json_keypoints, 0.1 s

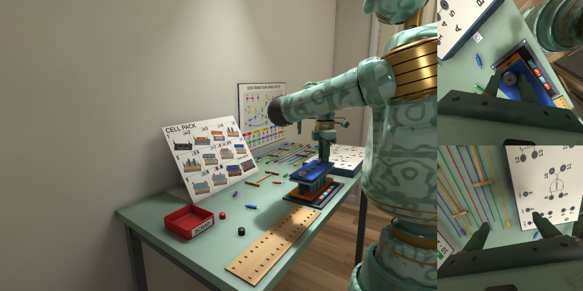R 421 -378 157, 0 0 -100, -99 12 0, 92. L 295 -120 105, -1 0 -100, -53 85 0, 37. Base. Camera 97 857 388, 57 -79 -22, -82 -58 -5
{"right": {"points": [421.0, -378.0, 277.2, 476.8, -384.9, 157.4, 366.0, -371.3, 157.1]}, "left": {"points": [295.9, -119.5, 224.8, 280.3, -95.3, 104.8, 310.3, -143.7, 104.7]}, "base": [0.0, 0.0, 0.000]}

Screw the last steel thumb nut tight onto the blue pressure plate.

{"right": {"points": [420.9, -378.2, 277.2, 476.7, -385.2, 157.3, 365.9, -371.6, 157.0]}, "left": {"points": [295.4, -120.4, 225.3, 270.1, -105.4, 105.6, 319.3, -134.0, 105.1]}, "base": [-0.1, -0.1, 0.000]}
